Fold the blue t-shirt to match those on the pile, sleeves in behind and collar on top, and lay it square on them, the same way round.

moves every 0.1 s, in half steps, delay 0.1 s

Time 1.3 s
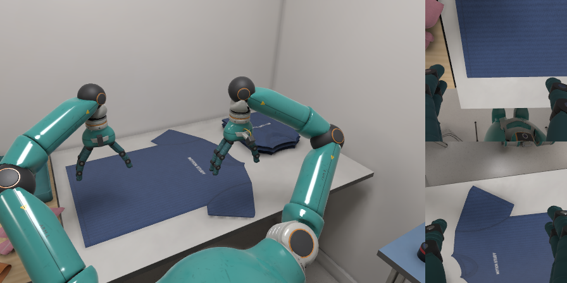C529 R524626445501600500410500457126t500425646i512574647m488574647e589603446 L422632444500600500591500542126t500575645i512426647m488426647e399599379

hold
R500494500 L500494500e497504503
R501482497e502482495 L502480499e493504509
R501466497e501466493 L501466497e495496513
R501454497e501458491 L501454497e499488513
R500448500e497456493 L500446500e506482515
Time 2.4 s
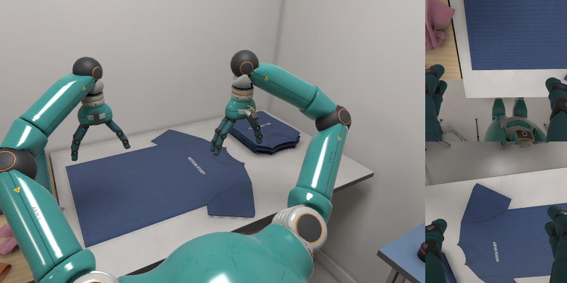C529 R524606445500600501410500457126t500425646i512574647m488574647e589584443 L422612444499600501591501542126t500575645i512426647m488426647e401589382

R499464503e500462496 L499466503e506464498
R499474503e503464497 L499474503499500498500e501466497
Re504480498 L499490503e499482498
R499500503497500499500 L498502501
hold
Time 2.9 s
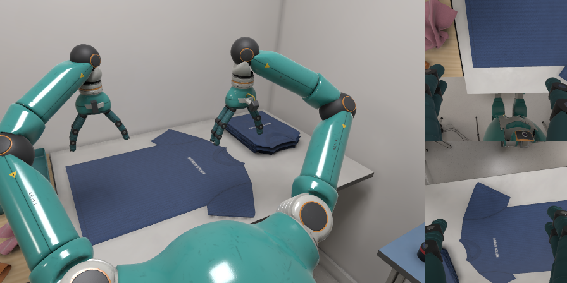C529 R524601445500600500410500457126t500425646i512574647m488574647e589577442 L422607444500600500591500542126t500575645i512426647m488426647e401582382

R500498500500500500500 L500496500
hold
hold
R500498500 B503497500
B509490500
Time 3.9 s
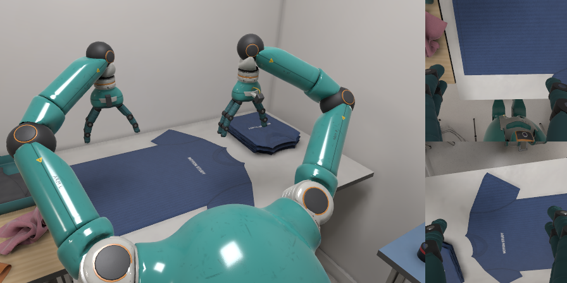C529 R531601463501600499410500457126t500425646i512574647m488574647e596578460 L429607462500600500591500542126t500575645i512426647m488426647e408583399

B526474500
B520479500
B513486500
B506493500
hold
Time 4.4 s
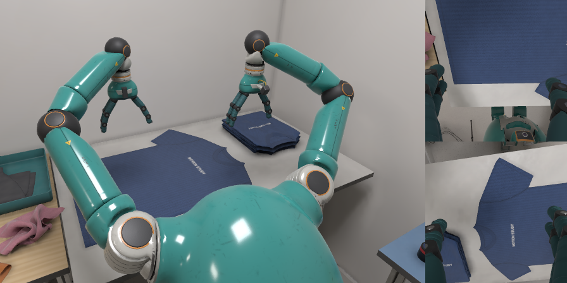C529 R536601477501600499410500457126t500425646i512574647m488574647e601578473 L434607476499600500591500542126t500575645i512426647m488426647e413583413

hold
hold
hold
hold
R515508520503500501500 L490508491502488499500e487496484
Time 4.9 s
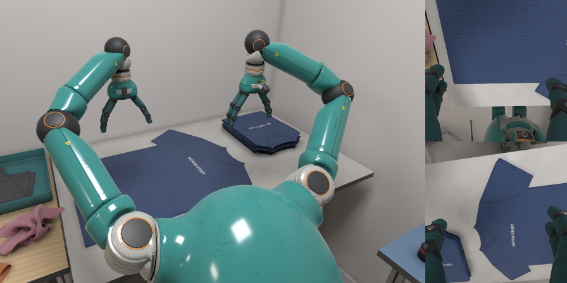C529 R536601476501600499410500457126t500425646i512574647m488574647e601578473 L434607475500600500591500542126t500575645i512426647m488426647e413583412

R527516541505498502500 L479514480503474501500e477490464
R532518547 L477516475503470501500
R532518547505500502500 L479516476502472499500
R532518547505500502500 L476518477504472498500
R532518547505498502500 L476516477504470498500
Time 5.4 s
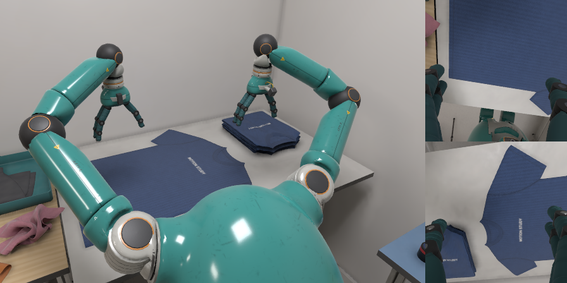C529 R544605487499600503410500457126t500425646i512574647m488574647e607582473 L429611470499600503578499562126t500575645i512426647m488426647e407582405

R534518547505498502500 L478516477502470499500
R535520548505498502500 L478516477503472501500
R533518549507500501500 L476516477503472501500
R532518547507500501500 L476518477502470499500
R531518546505498502500 L476518477502470499500
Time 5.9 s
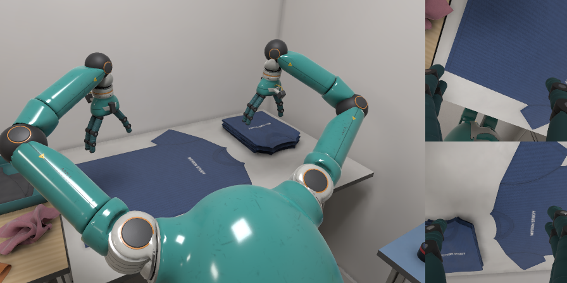C529 R553610500497600508410500456126t500425646i512574647m488574647e614588471 L422615464498600506558497582126t500575645i512426647m488426647e401584396

R532518547505498502500 L478516477503472501500
R532518547505500502500 L478516479504472500500
R531518544505500502500 L479514480504474498500
R519510527 L486508486500484500500
L496504495
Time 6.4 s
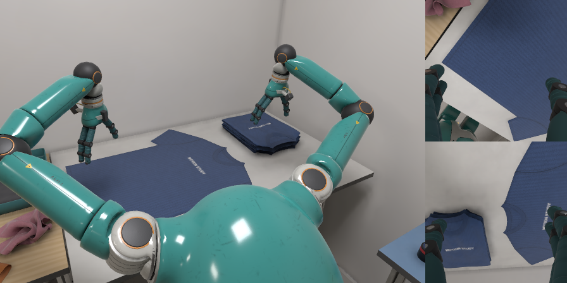C529 R562615513494599512411500455126t500425646i512574647m488574647e619593470 L416620458496600508534494594126t500575645i512426647m488426647e395587387

hold
L500500500500500500500
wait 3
R497500499
hold
hold
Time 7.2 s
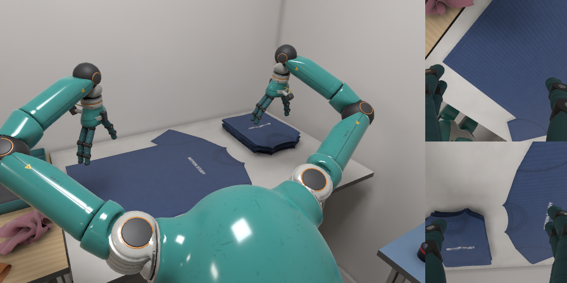C529 R561615513494599512411500455126t500425646i512574647m488574647e619593470 L416620458496600508534494594126t500575645i512426647m488426647e395587387

hold
R494506500499486498500t500508500i500492500m500492500e499494498 L495502493500494500500t500492500i500509500m500509500
R485512500499474498500t500512500i500488500m500488500 L490506485499486498500t500488500i500512500m500512500
R480514499501470497500t500511500i500489500m500489500 L486508482499482498500t500489500i500511500m500511500
R481518501500470496500t500509499i500490499m500490499 L487510484499484498500t500491499i500511499m500511499
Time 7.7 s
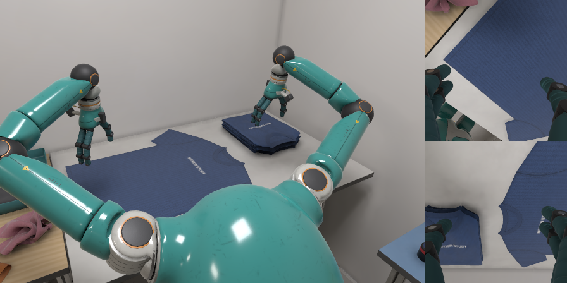C529 R558617512494599511419502441110t500436646i512563647m488563647e618592470 L414621455496600507526494596110t500564646i512437647m488437647e394588385

R483518500498470496500t500507500i500489500m500489500 L490512485497484499500t500493500i500511500m500511500
R483520500498472496500t500506500i500489500m500489500 L488514486497484499500t500494500i500511500m500511500
R483522500498472496500t500506500i500488500m500488500 L490516485499484498500t500494500i500512500m500512500
R483522500499470498500t500507500i500489500m500489500 L490518485499484498500t500493500i500512500m500512500
R485522500499470498500t500507500i500489500m500489500 L490520485499484498500t500492500i500512500m500512500
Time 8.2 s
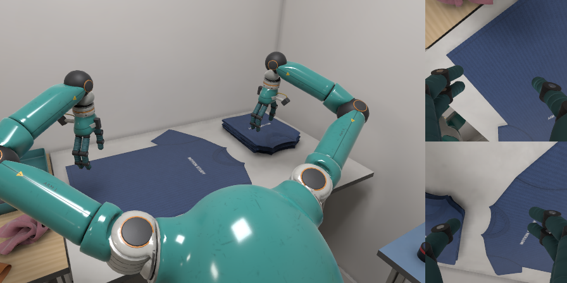C529 R554622513494599508437503423086t500445646i512548647m488548647e616593472 L411625451497600506512495599086t500555646i512452647m488452647e392589381

R485524500500470496500t500508500i500488500m500488500 L490522487497484499500t500492500i500512500m500512500
R485528500500470496500t500508500i500488500m500488500 L490522487497484499500t500491500i500511500m500511500
R485528500498472496500t500509500i500495500m500495500 L490524487499484498500t500491500i500505500m500505500e497502482
R485528500499472498500t500509500i500495500m500495500e493500505 L490526487499484498500t500491500i500505500m500505500
R485530500499470498500t500510500 L492526486499484498500t500489500
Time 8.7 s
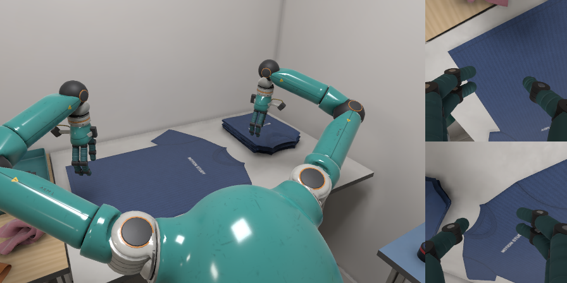C529 R549630513496600506464504407059t500458646i512534647m488534647e614594474 L408632447498600504495496600058t500541646i512467647m488467647e390591376

R485530500498470496500t500502499i500496499m500496499 L493526488499484498500t500497499i500504499m500504499
R486534502498472496500t500513498i500488498m500488498 L491528489497484499500t500487497i500512497m500512497
R486532502499472498500t500503500i500499500m500499500 L494530490497484499500t500498500i500501500m500501500
R487532499498470496500t500514498i500492499m500492499 L494530490499484498500t500488498i500506499m500506499
R487534499500470496500t500499501i500505501m500505501 L493530488499484498500t500501501i500494501m500494501
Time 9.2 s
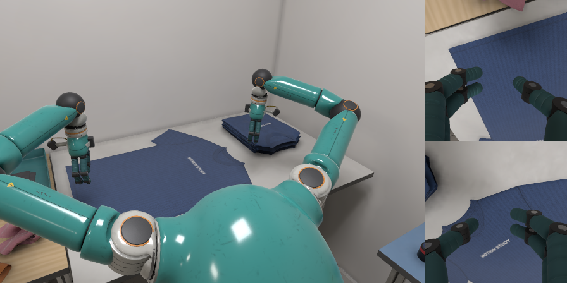C529 R546639512497600504492503400040t500469645i512527646m488527646e612596477 L406640444499600502479498598040t500531645i512474646m488474646e389594372

R487534499501470497500 L494532490499484498500
R487534501499470498500 L496532491499484498500i500495501m500495501
R487536501499472498500t500498500 L496534491498484501500
R487540499498472496500 L494536491498486501500
R487544499497470499500 L496540491499486498500
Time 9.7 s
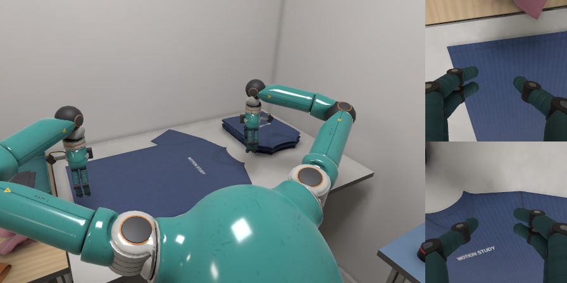C529 R542648512499600503517503402046t500468646i512531647m488531647e610598479 L405648442499600501466499594045t500531645i512469646m488469646e388596369

R489548500497470499500e494510507 L496546491499486498500
R489548500499470498500e491504506 L496550491500486500500
R489548500499470498500e490508508 L497550493500486500500
R489546500497474499500 L497548493499486498500
R494530500498484501500 L498530496
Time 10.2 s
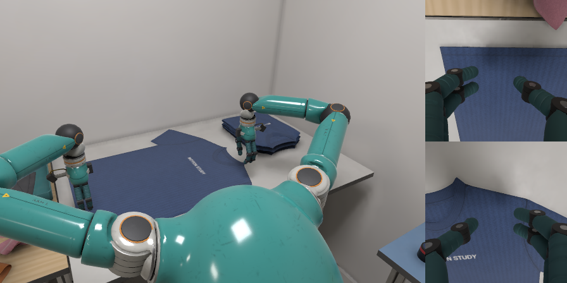C529 R539662512500600500546500411046t500468645i512531647m488531647e607601482 L404662439500600500453500588045t500532645i512469646m488469646e386600367

L499510498500496500500
hold
hold
hold
R500500500
R500510500 L500508500
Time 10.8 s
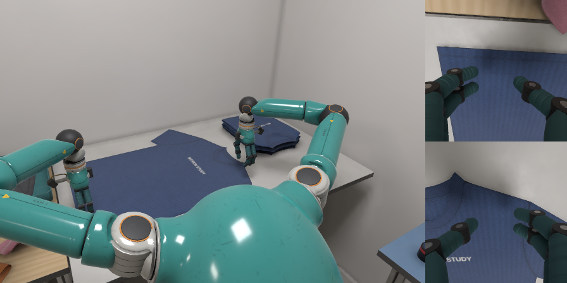C529 R539664512500600500549500413046t500468645i512531647m488531647e607602482 L404664439500600500451500587045t500532645i512469646m488469646e386601367

R501526502 L498526501
R499536503 L496538502
R499540503 L496540502
R499540503 L498540501
R499540503 L498540501
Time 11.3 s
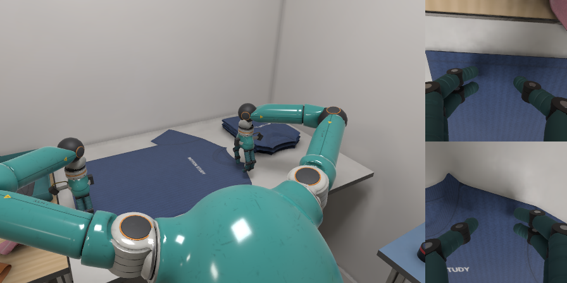C529 R538673513500600500549500413046t500468645i512531647m488531647e606605483 L403673439500600500451500587045t500532645i512469646m488469646e385603368

R498530501 L498530501
R500514500 L500514500
R500502500
R500500500
hold
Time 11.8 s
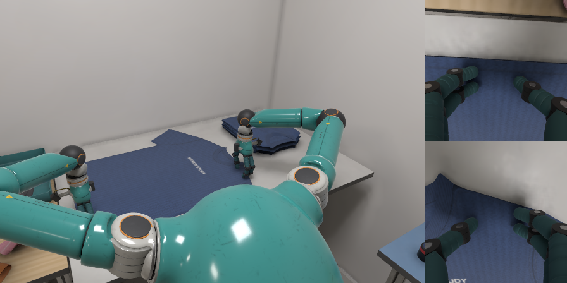C529 R538677513499600500549500413046t500468645i512531647m488531647e606606484 L403677439500600500451500587045t500532645i512469646m488469646e385604368

R500502500 L498502501
R500504500 L500504500
R500506500 L500506500
R500506500 L500506500
R500506500 L500506500
R500508500 L500506500
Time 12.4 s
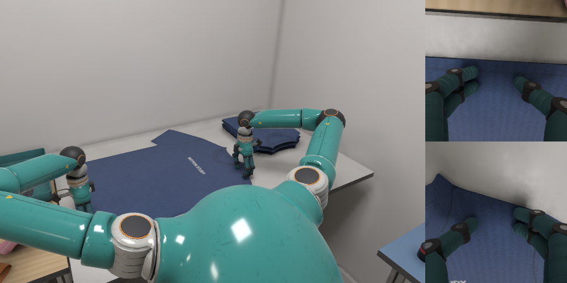C529 R538678513499600500549500413046t500468645i512531647m488531647e606607484 L403678439500600500451500587045t500532645i512469646m488469646e385604369

R500508500 Lt500501500
R500508500
Lt500501501i500499501
Ri500501500 Lm500499501
hold
Rm500501500
Lt500501500
Ri500502500 Lm500498500
Rm500502501
Ri500502501 Li500498500
hold
R500506500t500505500i500496501m500496501 Lt500495500i500505500m500504500
Li500504500m500505500
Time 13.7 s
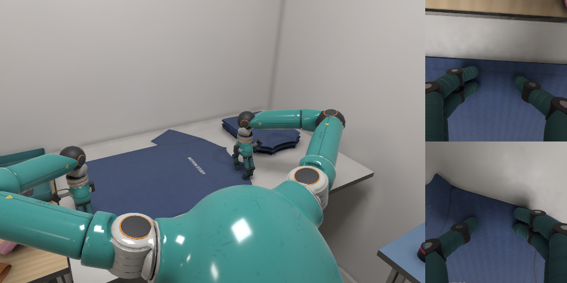C529 R538679513499600500549500413046t500468645i512531646m488531646e605607484 L403678439500600500451500587046t500532646i512469646m488469646e385605369

Ri500495500m500496500 Lt500495500i500505500
Rt500505500i500495500m500495500 Lt500495500i500505500m500505500
R499506503502500499500t500505500i500495500m500495500 Lt500495500m500505500
Rt500505500i500495500 Lt500495500i500504500
Rt500505500i500495500m500496500 Lt500495500i500504500m500505500
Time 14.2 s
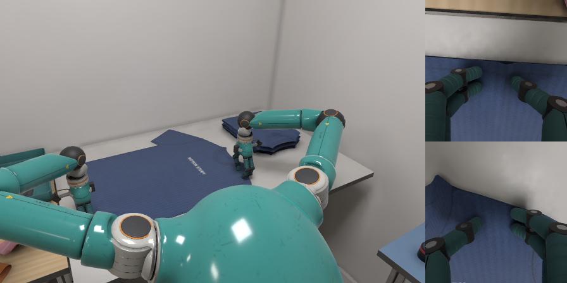C529 R538679513500600500549500413033t500475645i512525647m488526646e605607484 L403678439500600501451499587033t500526646i512475646m488475646e385605369

Rt500505500i500495500m500496500 Lt500495500i500504500m500505500
Rt500505500i500495500m500496500 Lt500495500i500504500
Rt500505500i500495500m500496500 Lt500495500i500504501m500505501
Rt500505500i500495500m500496501 Lt500495500i500504501m500505500
R501508502t500505500i500495500m500496501 Lt500495500i500504500m500505500
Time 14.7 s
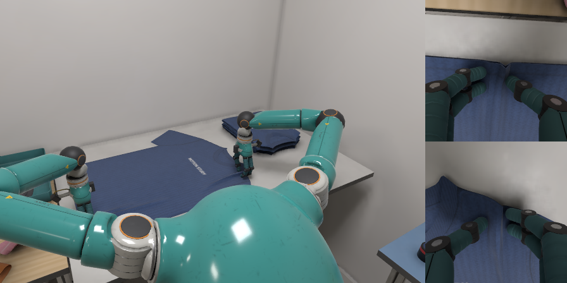C529 R538679513500600500549500413022t500481646i512520646m488521646e605607484 L403678440500600501451499587023t500520646i512480646m488480647e385604368

Rt500505500i500495500m500496501 Lt500494500i500505500m500506500
R501506502t500506500i500495500m500496500 Lt500494500i500505500m500505500
Rt500506499i500495500m500496500 Lt500494500i500505500m500505500
Rt500506499i500495500m500496500 Lt500494500i500505500m500506500
Rt500506499i500495500m500496500 Lt500494500i500505500
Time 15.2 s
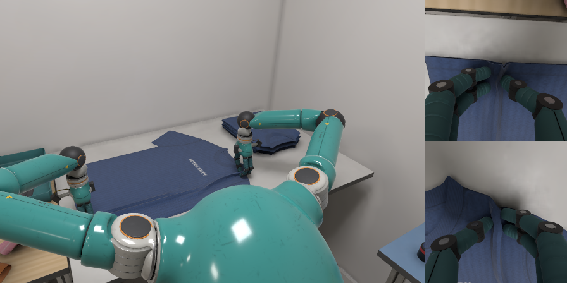C529 R538679513500600500549500413008t500489646i512513646m488515646e605607484 L403678440500600501451499587009t500513646i512487646m488487647e385604368

Rt500505500i500495500m500496501 Lt500494500i500505500m500506500
R500508500t500505500i500495500m500496501 Lt500499499i500505500m500506499
Rt500506500i500495500m500496500 L499506498i500505500m500507499
R501508502t500501499i500494500m500495500 Li500506500m500507499
R501508502i500498499m500494500 Li500506499m500507499
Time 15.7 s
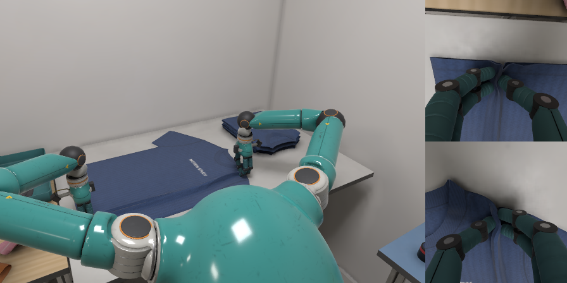C529 R538679513500600500549500413002t500492647i512510647m488512647e605607484 L403677439500600501451499587003t500512646i512491647m488491647e385604368

R501508502 Li500506499m500502499
R501506502m500493499 Li500504499m500502499
Rt500508497i500493498m500495498 Lt500486494i500510496m500511495
Rt500520490i500484493m500486493 L498508501t500475486i500518490m500520490
R501508502t500530482i500476488m500479488 Lt500467479i500525485m500526485
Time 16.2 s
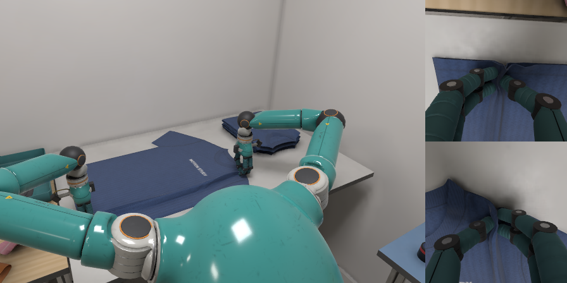C529 R538679513500600500549500413001t500490646i512509647m488507647e605607484 L403677439500600501451500587002t500513646i512495647m488494647e385604368

Rt500532479i500475486m500476486 L500506500
Lt500469481
hold
L498506501
hold
hold
